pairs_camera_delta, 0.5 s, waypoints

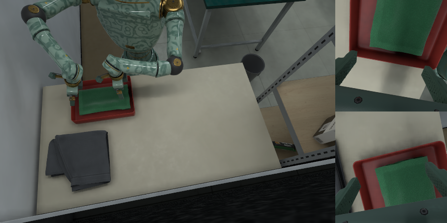R -496 -93 1052, -39 39 83, -16 -92 36, 110. L -250 -128 1081, -5 38 92, -15 -92 37, 110. Base. Camera 1136, 6 -37 -93

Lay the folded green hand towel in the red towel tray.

R: position x=+0 y=-23 z=-30 rotation rx=+0.0 ry=-0.1 rz=+0.0 grip=+1 | L: position x=+1 y=-23 z=-30 rotation rx=+0.1 ry=+0.0 rz=+0.0 grip=+1
